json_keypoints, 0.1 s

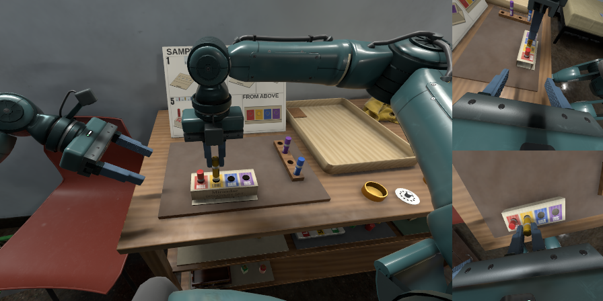R 417 -100 116, 0 -1 -100, -22 -98 1, 15. L 444 53 125, -17 -78 -60, -98 20 2, 75. Base. Head -18 40. Camera 110 -26 409, 73 -24 -64, -31 -95 0
{"right": {"points": [417.2, -99.3, 236.1, 420.6, -82.9, 116.0, 413.0, -117.5, 116.2]}, "left": {"points": [464.9, 146.6, 197.6, 397.5, 62.6, 126.3, 490.9, 43.4, 124.5]}, "base": [0.0, 0.0, 0.000], "head": [-0.313, 0.698]}

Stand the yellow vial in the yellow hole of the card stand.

{"right": {"points": [417.4, -98.6, 233.4, 420.3, -84.8, 113.3, 413.7, -114.4, 113.6]}, "left": {"points": [464.8, 146.5, 197.4, 397.4, 62.5, 126.1, 490.7, 43.3, 124.2]}, "base": [-0.1, 0.0, 0.000], "head": [-0.311, 0.697]}
